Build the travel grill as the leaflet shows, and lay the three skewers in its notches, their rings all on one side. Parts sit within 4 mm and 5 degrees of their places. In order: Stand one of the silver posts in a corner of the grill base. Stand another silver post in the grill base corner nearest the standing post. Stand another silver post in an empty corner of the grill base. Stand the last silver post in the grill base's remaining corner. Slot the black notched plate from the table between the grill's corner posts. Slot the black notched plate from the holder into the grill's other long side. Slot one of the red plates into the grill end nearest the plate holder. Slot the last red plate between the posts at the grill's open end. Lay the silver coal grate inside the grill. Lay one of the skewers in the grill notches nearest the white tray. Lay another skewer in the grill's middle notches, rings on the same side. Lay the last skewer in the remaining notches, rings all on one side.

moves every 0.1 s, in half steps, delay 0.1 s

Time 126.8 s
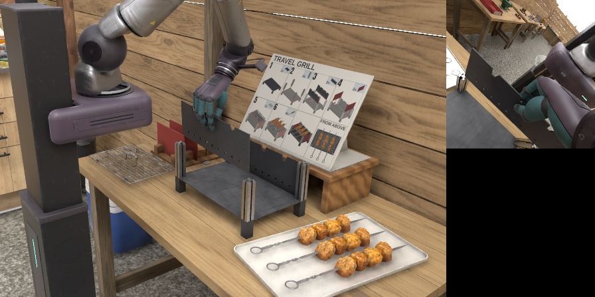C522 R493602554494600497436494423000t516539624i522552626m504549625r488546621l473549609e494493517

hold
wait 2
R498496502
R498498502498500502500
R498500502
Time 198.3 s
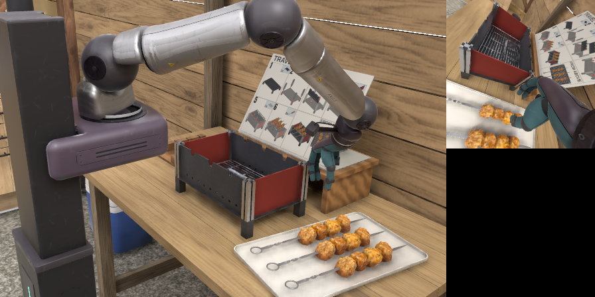C522 R567632523500600497463503593049t515514624i523579625m506579625r490540566l479539559e522527460

R520584499506476501500
R510572499504486501500
R502556498
R498542500
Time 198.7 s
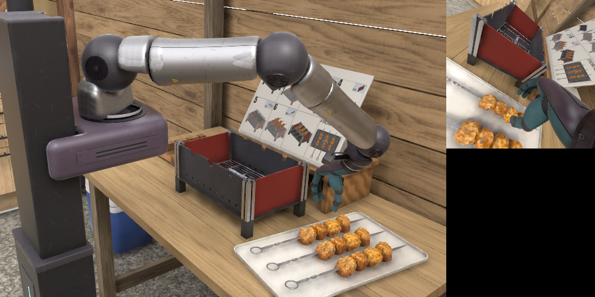C522 R569645523499600500453500588050t515514624i523579625m506579625r490540566l479539559e526541464

R498526500
hold
hold
hold
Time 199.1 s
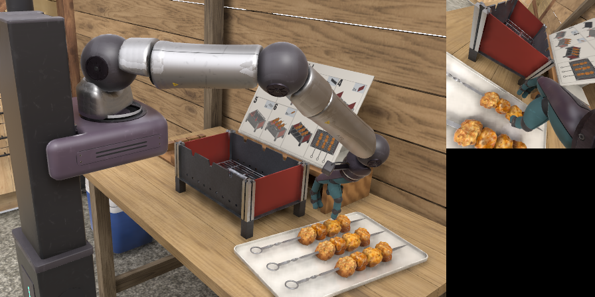C522 R569649523500600500453500588050t515514624i523579625m506579625r490540566l479539559e526544464

hold
hold
hold
R498496502
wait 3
R494526497500500498500
